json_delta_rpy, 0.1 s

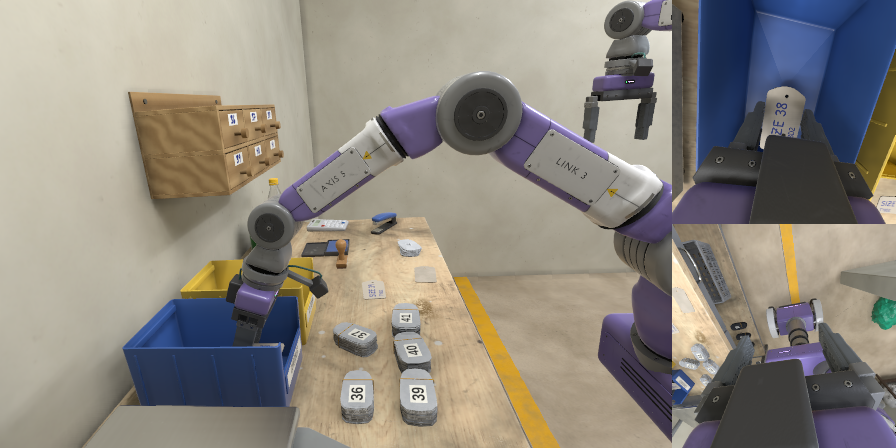R 427 45 1215, 0 0 -100, 0 -100 0, 94. L 52 783 955, 0 34 -94, 100 0 0, 53. Camera -478 563 1320, 95 11 -29, 9 -99 -7

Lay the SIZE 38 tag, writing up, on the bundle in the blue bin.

{"left": {"position": {"x": 0.1, "y": 0.2, "z": -6.5}, "grip": 0.52}}
